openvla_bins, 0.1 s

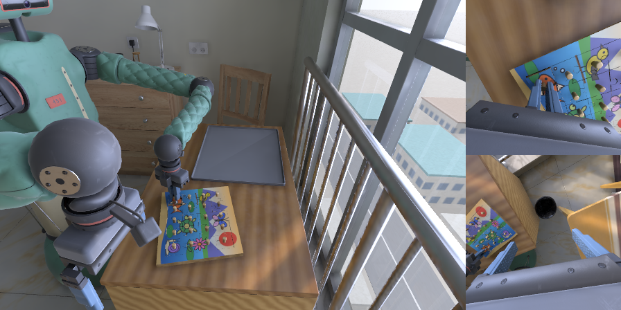R -176 174 407, -2 82 57, -26 54 -80, 110. L -212 148 950, -2 82 57, 89 27 -36, 10. Base. Camera 702, 2 -83 -56

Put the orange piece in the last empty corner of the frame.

128 128 128 128 128 128 255 128 129 129 128 128 128 1 128 128 128
